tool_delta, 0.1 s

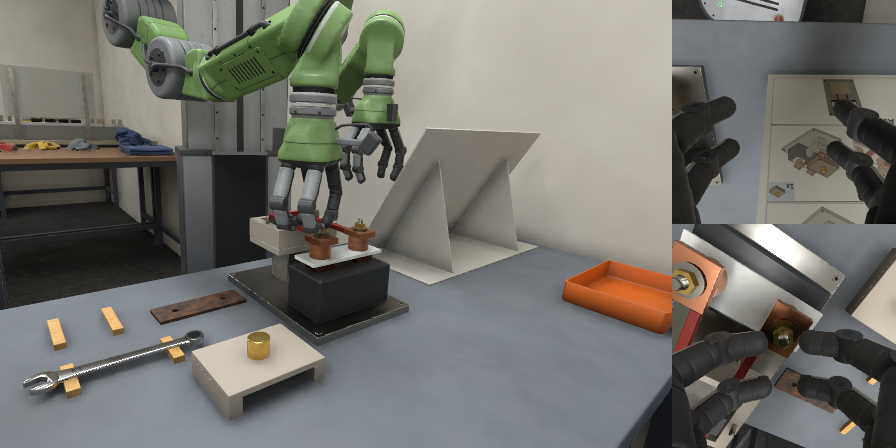R -30 148 536, 0 100 0, -31 0 -95, 20, tips 19 -18 130, 18 18 130, -18 17 131, -18 -17 131. L 77 101 815, 0 100 0, 78 0 63, 71, tips 18 44 147, 18 -43 146, -18 -44 147, -18 44 146. Base. Camera 271, 1 25 97, 100 -5 0

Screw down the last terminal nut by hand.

R500500500500500500495t500504501i500497501m500496500r500504500 L500500500500500500501t500500500i500500500m500500500r500500500 B500500500
